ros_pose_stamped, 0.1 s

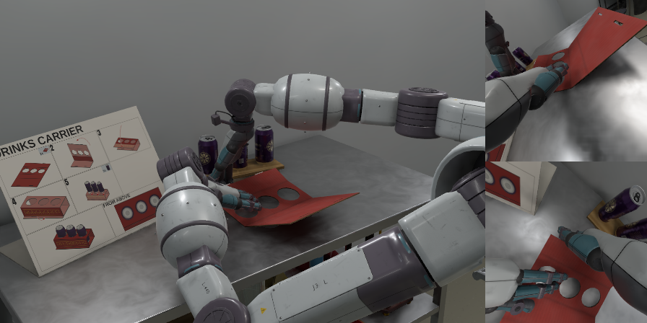R 846 227 844, -54 -7 -84, 83 9 -55, 0, tips 83 118 99, 33 105 130, 7 106 138. L 761 333 789, 3 -5 -100, -41 91 -6, 37, tips 73 -128 92, 37 -177 119, 10 -195 119. Base. Camera -443 970 1530, 80 -46 -37, -51 -86 -2
right_pose: {position: {x: 0.8460, y: 0.2265, z: 0.8437}, orientation: {x: -0.638, y: -0.716, z: 0.215, w: 0.188}}
right_gripper: {position: 0.0000}
right_thumb: {thumb_x: 0.0829, thumb_y: 0.1177, thumb_z: 0.0988}
right_index: {index_x: 0.0333, index_y: 0.1048, index_z: 0.1301}
right_middle: {middle_x: 0.0069, middle_y: 0.1055, middle_z: 0.1378}
left_pose: {position: {x: 0.7606, y: 0.3327, z: 0.7890}, orientation: {x: -0.210, y: 0.977, z: -0.030, w: 0.010}}
left_gripper: {position: 0.0374}
left_thumb: {thumb_x: 0.0726, thumb_y: -0.1280, thumb_z: 0.0915}
left_index: {index_x: 0.0372, index_y: -0.1769, index_z: 0.1190}
left_middle: {middle_x: 0.0103, middle_y: -0.1948, middle_z: 0.1189}
base: {forward: 0.0000, left: 0.0000, turn_left: 0.000}

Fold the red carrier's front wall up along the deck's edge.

right_pose: {position: {x: 0.8416, y: 0.2267, z: 0.8447}, orientation: {x: -0.636, y: -0.717, z: 0.213, w: 0.189}}
right_thumb: {thumb_x: 0.0827, thumb_y: 0.1182, thumb_z: 0.0983}
right_index: {index_x: 0.0333, index_y: 0.0988, index_z: 0.1292}
right_middle: {middle_x: 0.0069, middle_y: 0.1058, middle_z: 0.1384}
left_pose: {position: {x: 0.7608, y: 0.3341, z: 0.7629}, orientation: {x: -0.214, y: 0.977, z: -0.015, w: 0.005}}
left_gripper: {position: 0.0243}
left_index: {index_x: 0.0371, index_y: -0.1769, index_z: 0.1190}
left_middle: {middle_x: 0.0061, middle_y: -0.1893, middle_z: 0.1260}
base: {forward: -0.0001, left: 0.0000, turn_left: 0.000}
